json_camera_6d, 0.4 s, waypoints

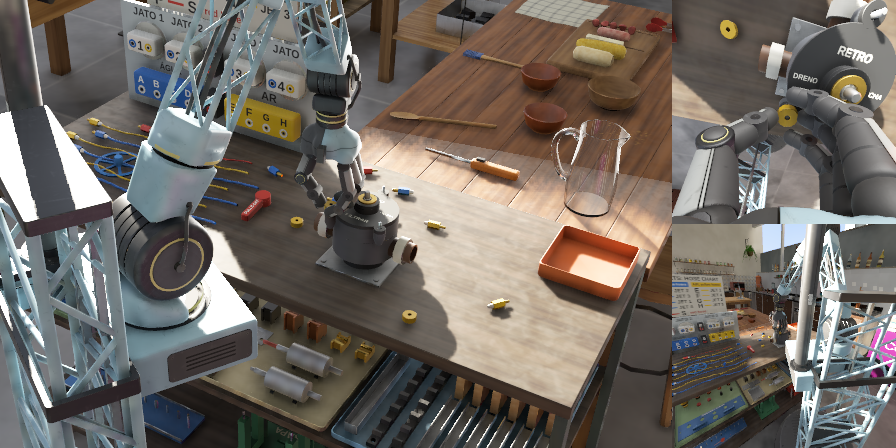R -14 -48 1927, -3 83 56, 95 19 -24, 22, tips 0 -19 175, 30 11 175, 0 26 179, -30 11 175. Base. Camera 2010, 4 -83 -56
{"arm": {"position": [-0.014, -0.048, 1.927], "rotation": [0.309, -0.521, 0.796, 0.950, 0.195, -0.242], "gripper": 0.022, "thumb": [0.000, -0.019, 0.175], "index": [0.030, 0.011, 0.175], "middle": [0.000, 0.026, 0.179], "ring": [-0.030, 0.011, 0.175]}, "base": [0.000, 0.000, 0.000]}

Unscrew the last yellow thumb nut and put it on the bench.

{"arm": {"position": [-0.014, -0.047, 1.925], "rotation": [-0.477, -0.501, 0.722, 0.878, -0.241, 0.413], "gripper": 0.007, "thumb": [0.000, -0.012, 0.172], "index": [0.030, 0.013, 0.176], "middle": [0.000, 0.014, 0.176], "ring": [-0.030, 0.013, 0.176]}, "base": [0.000, 0.000, 0.000]}
